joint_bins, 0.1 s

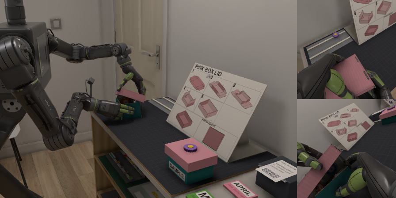R joints 20 -6 -79 90 -48 -79 150, 404 184 857, 62 66 -43, 73 -69 0, 85, tips 15 -4 125, 23 96 125, 6 96 125, -10 40 66, -21 39 59. L joints 42 59 -44 111 71 -74 59, 446 220 920, -29 -46 -84, -92 -10 37, 96, tips 14 18 121, 21 -110 123, 4 -107 125, -12 -107 121, -28 -107 100. Torso joints 433. Base. Camera 326 -1167 1362, 14 94 -32, 99 -15 0

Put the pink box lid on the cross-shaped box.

130 126 126 125 130 127 130 211 127 132 129 128 126 129 128 126 128 128 128 127 128 128 127 124 131 128 137 119 134 134 255 128 128 128 128 128 128 128 128 128 128 128 128 128 128 128 128 128 128 128
